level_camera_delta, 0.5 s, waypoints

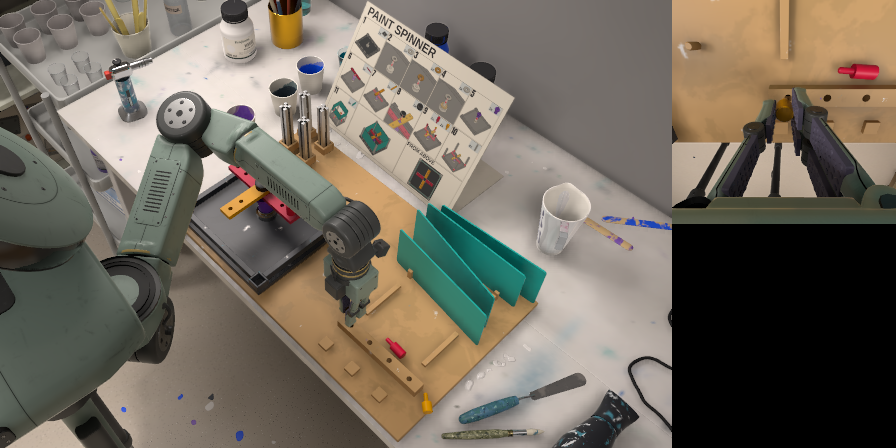R 19 1112 649, 0 100 0, 68 0 -73, 16. Camera 1195, -1 80 61, 100 1 0

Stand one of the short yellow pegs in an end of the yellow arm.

R438430681500500500493
